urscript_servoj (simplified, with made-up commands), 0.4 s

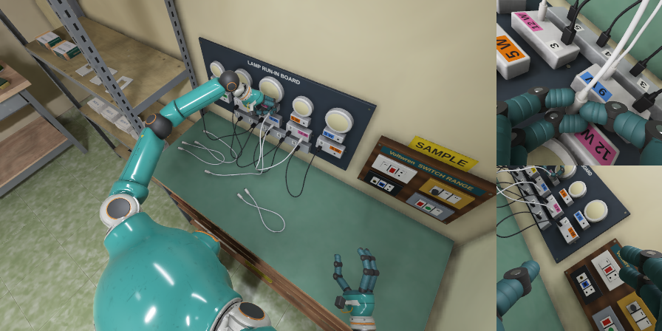R joints 50 130 -87 131 68 66 44, 380 -367 259, 80 60 7, 27 -46 85, 79, tips 0 -48 146, 12 47 147, -12 48 147. L joints 103 55 -56 67 92 -69 -25, 711 143 283, 46 -42 -78, -34 73 -60, 0, tips 0 9 130, 12 -11 132, -12 1 128. Torso joints 435. Base. Camera 93 -286 1024, 40 39 -83, 61 -79 -7
right: servoj([0.8694, 2.2697, -1.5152, 2.2882, 1.1852, 1.1439, 0.7675])
right: rq_move(95)
right: set_thumb([0.000, -0.048, 0.146])
right: set_index([0.012, 0.047, 0.147])
right: set_middle([-0.012, 0.048, 0.147])
left: servoj([1.8008, 0.9514, -0.9762, 1.1618, 1.6111, -1.2060, -0.4436])
left: rq_move(255)
left: set_thumb([0.000, 0.009, 0.130])
left: set_index([0.012, -0.011, 0.132])
left: set_middle([-0.012, 0.001, 0.128])
set_torso([0.435])
set_base([0.000, 0.000, 0.0000])

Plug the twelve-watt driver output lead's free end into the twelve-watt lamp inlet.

right: servoj([0.8691, 2.2634, -1.5140, 2.2860, 1.1866, 1.1384, 0.7657])
right: rq_move(94)
right: set_index([0.012, 0.048, 0.147])
right: set_middle([-0.012, 0.047, 0.146])
left: servoj([1.7768, 1.0228, -1.0323, 1.3329, 1.4652, -1.0445, -0.2739])
left: set_thumb([0.000, -0.003, 0.121])
left: set_index([0.012, 0.004, 0.122])
left: set_middle([-0.012, 0.006, 0.124])
set_torso([0.436])
set_base([0.000, 0.000, -0.0001])
